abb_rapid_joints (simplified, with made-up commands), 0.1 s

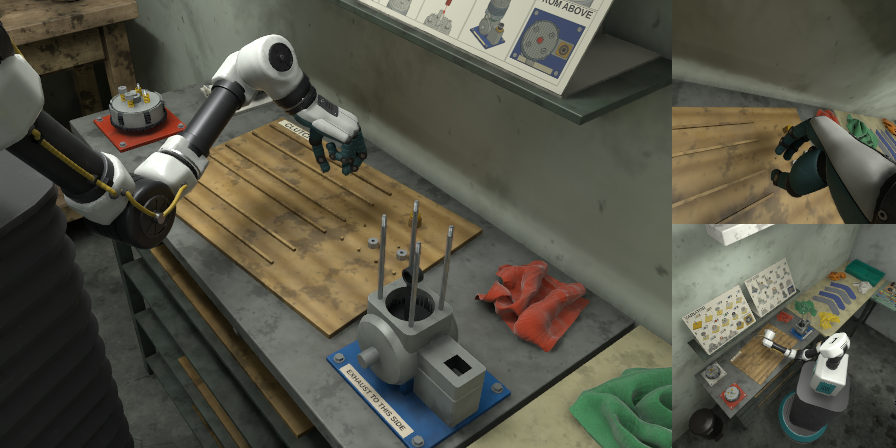R joints 25 3 86 -29 -92 57, 519 -344 119, 0 0 -100, 44 -90 0, 20, tips 15 29 125, 23 64 125, 6 64 125, -10 40 66, -21 39 60. Torso joints 449. Base. Camera -363 -798 759, 70 36 -61, 46 -89 0
MoveAbsJ [24.9,3.4,86.1,-29.4,-91.9,56.8], v10, fine, tool0;
g_MoveTo 19.8;
Set_thumb [14.6,29.3,124.7];
Set_index [23.4,64.0,125.1];
Set_middle [6.2,64.2,125.2];
Set_ring [-9.6,40.3,66.3];
Set_little [-21.3,38.8,59.7];
Set_torso [448.7];
Set_base [0.0,0.0,0.0];

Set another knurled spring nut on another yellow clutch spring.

MoveAbsJ [22.0,6.3,90.9,-23.1,-89.5,48.9], v300, fine, tool0;
g_MoveTo 25.6;
Set_thumb [14.6,26.7,124.7];
Set_index [23.4,67.4,125.1];
Set_middle [6.2,67.7,125.2];
Set_ring [-9.6,40.2,66.4];
Set_little [-20.9,38.9,59.0];
Set_base [0.0,0.2,0.0];
